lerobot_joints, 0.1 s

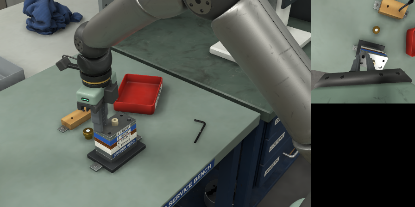R joints -19 36 -20 95 15 52 154, 587 45 109, 0 0 -100, 33 -94 0, 17. Torso joints 571. Camera -35 583 741, 53 -63 -58, -77 -64 0
{"j1.pos": -19.1, "j2.pos": 36.3, "j3.pos": -20.0, "j4.pos": 94.6, "j5.pos": 15.0, "j6.pos": 52.0, "j7.pos": 153.9, "grip.pos": 15, "t1.pos": 571.2}

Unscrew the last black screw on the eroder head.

{"j1.pos": -19.3, "j2.pos": 36.4, "j3.pos": -20.3, "j4.pos": 94.7, "j5.pos": 15.3, "j6.pos": 51.9, "j7.pos": 155.2, "grip.pos": 0, "t1.pos": 571.2}
